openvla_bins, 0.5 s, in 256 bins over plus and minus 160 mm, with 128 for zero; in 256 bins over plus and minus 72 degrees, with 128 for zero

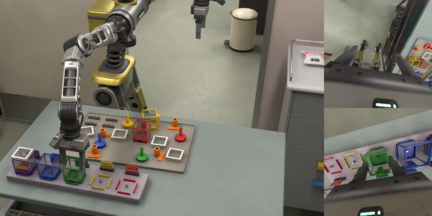R -309 198 1555, -2 88 47, -97 -13 20, 58. L 171 -343 1972, 0 83 56, -24 54 -80, 110. Base. Camera 1123, 0 -83 -56

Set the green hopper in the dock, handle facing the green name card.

128 130 129 128 128 128 159 128 128 128 128 128 128 255 128 128 128
